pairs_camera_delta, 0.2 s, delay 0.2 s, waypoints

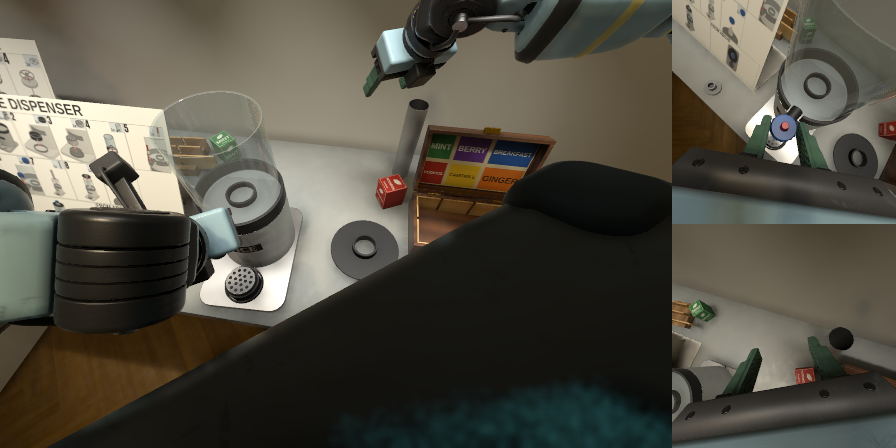R 95 -259 489, -23 0 97, 93 -31 21, 65. L -190 16 379, -24 -5 97, 92 -32 21, 35. Base. Camera 544, 0 -55 -83

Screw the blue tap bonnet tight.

R: position x=+0 y=+0 z=-1 rotation rx=-0.1 ry=-0.4 rz=-0.6 | L: position x=-1 y=+2 z=+1 rotation rx=+0.2 ry=+28.0 rz=+41.0 grip=-6 | base forward=+0 left=+0 turn_left=+0.0
